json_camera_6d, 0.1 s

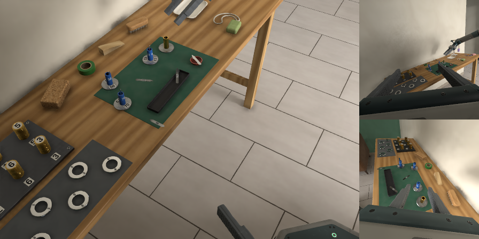R -22 -359 1154, -68 70 23, -49 -67 56, 60. L 8 172 487, -50 -61 61, 87 -37 34, 128. Camera 805, -1 -64 -77
{"right": {"position": [-0.022, -0.359, 1.154], "rotation": [-0.548, -0.266, -0.793, -0.491, -0.665, 0.563], "gripper": 0.060}, "left": {"position": [0.008, 0.172, 0.487], "rotation": [-0.022, -0.700, -0.714, 0.865, -0.371, 0.337], "gripper": 0.128}}

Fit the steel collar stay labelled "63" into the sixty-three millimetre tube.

{"right": {"position": [-0.005, -0.379, 1.147], "rotation": [-0.545, -0.265, -0.796, -0.500, -0.659, 0.562], "gripper": 0.069}, "left": {"position": [0.008, 0.172, 0.487], "rotation": [-0.021, -0.700, -0.714, 0.865, -0.371, 0.337], "gripper": 0.128}}
